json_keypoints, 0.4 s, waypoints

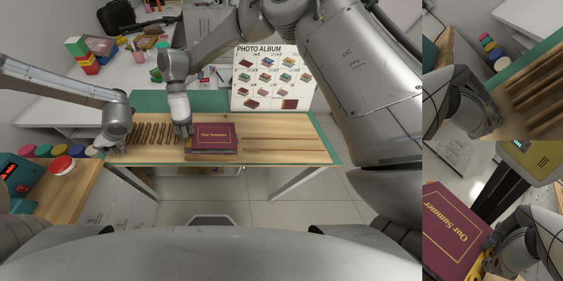R 465 87 113, 0 0 -100, -99 -15 0, 11, tips 16 36 135, 26 64 136, 7 64 136, -11 43 71. L 431 386 24, 0 0 -100, 0 -100 0, 0, tips 17 -41 133, 18 -61 134, 7 -47 79, -11 -44 69. Base. Head 0 55. Camera 126 1 537, 57 0 -82, 0 -100 0
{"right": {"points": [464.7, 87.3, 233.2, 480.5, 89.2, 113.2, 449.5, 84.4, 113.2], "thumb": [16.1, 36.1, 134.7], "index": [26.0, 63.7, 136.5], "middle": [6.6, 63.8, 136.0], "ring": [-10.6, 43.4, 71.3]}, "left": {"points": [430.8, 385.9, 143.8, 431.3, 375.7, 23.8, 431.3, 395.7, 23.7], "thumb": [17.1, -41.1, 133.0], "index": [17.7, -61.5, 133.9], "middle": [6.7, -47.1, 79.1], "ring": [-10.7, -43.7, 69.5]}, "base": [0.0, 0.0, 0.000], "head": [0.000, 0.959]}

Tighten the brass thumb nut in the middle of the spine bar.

{"right": {"points": [465.4, 86.5, 232.7, 473.6, 80.6, 112.7, 456.9, 91.6, 112.7], "thumb": [18.3, 53.6, 128.1], "index": [24.2, 53.7, 131.9], "middle": [6.6, 55.5, 131.4], "ring": [-10.6, 43.4, 68.3]}, "left": {"points": [431.1, 386.1, 138.7, 431.0, 374.4, 18.7, 431.0, 397.6, 18.7], "thumb": [16.7, -36.6, 134.1], "index": [17.0, -65.6, 135.2], "ring": [-10.7, -43.7, 69.2]}, "base": [0.0, -0.1, 0.000], "head": [-0.001, 0.958]}
